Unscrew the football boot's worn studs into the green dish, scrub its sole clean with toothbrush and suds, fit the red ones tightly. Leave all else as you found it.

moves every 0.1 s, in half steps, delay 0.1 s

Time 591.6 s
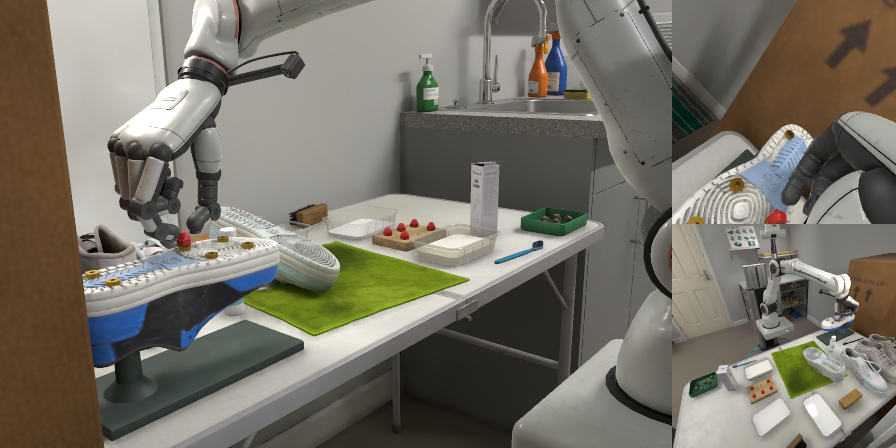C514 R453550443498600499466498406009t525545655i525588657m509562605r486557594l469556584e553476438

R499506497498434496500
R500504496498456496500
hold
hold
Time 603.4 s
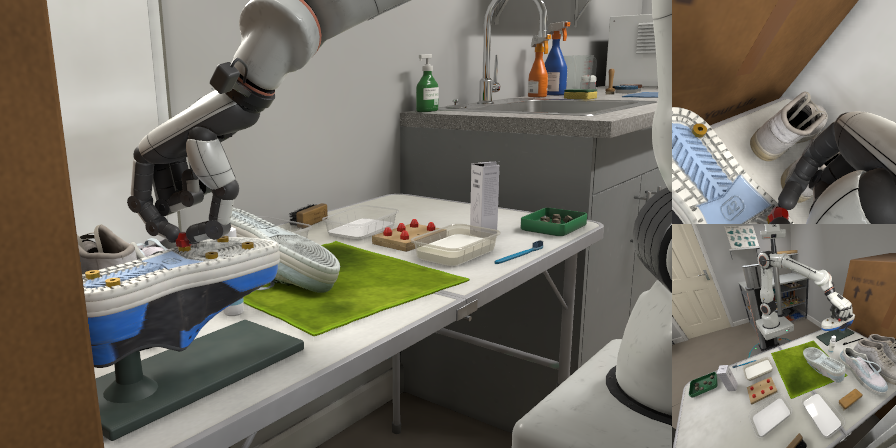C514 R454551444496600502408496540002t525550655i526582657m509564589r486561580l468560572e587461421

R503500499503562499500
R503500499503570499500
R503500499501582498500
R503500499501586498500
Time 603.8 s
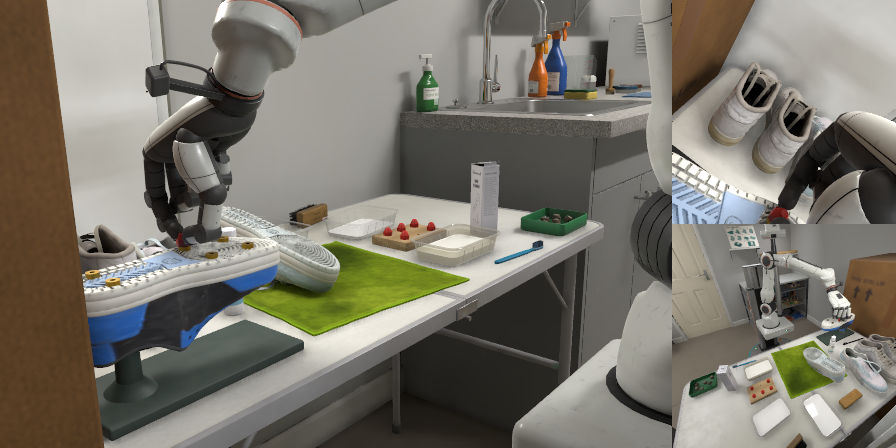C514 R454551444497600503442496581002t525550655i526582657m509564589r486561580l468560572e578463419

R503500499501588498500
R503500499501588498500
R503500499499588497500
R503500499499584497500
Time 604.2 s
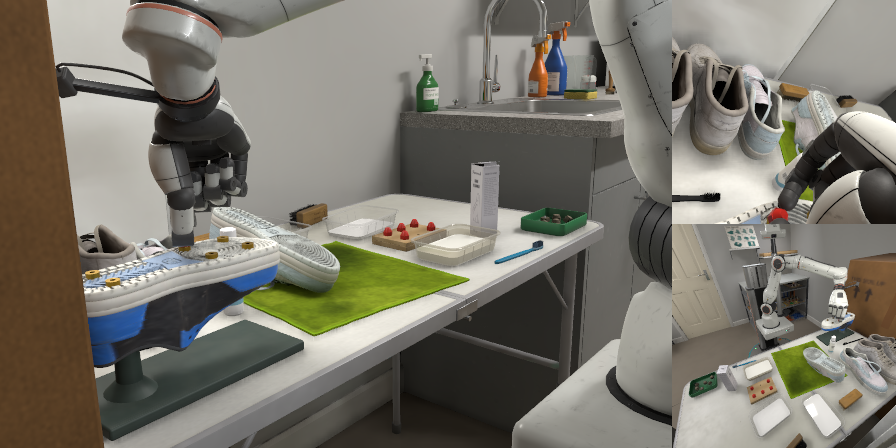C514 R455551443498600504497496600002t525549655i526581657m509564589r486561580l468560572e563468416

R501500498499576497500
R501500498499564497500
R501500498499540497500
R502500501
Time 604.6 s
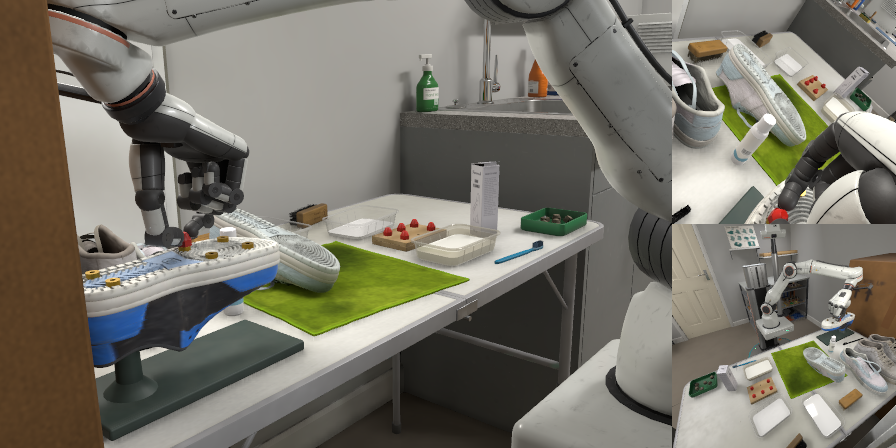C514 R455551443501600504551496586002t525549655i526581657m509564589r486561580l468560572e545479415

hold
hold
Rt500505498i500495498
R503496502498494499500t500500501i500499500
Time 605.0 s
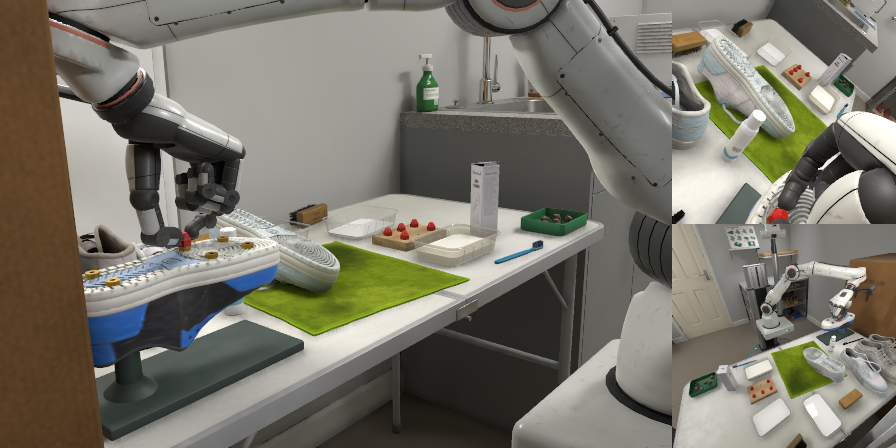C514 R455551443502600504557495582002t524549655i526581657m509564589r486561580l468560572e542481416

R503492502498470499500t500499500i500501500
R503488502498442499500t500498500i500503500
R503490502499426502500t500498499i500504500
R503494502499418502500t500497500i500503500
